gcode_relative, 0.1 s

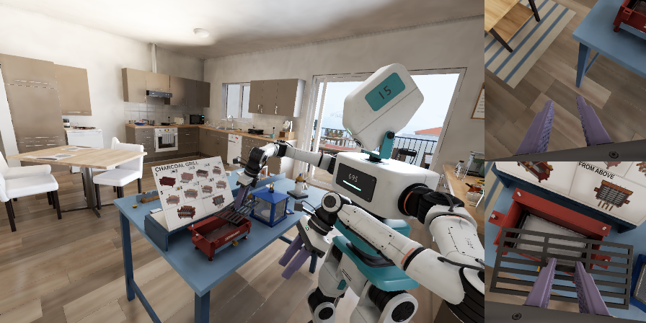R 561 -191 209, 21 -18 -96, -63 -78 0, 32. L 470 168 169, 45 -8 -89, -17 -98 1, 40. Base. Camera 733 661 644, -19 -95 -25, -98 18 7

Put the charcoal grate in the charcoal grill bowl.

T1 G91 G1 X20.5 Y-1.5 Z-10.7 A0.0 B0.1 C-4.1 S0.0
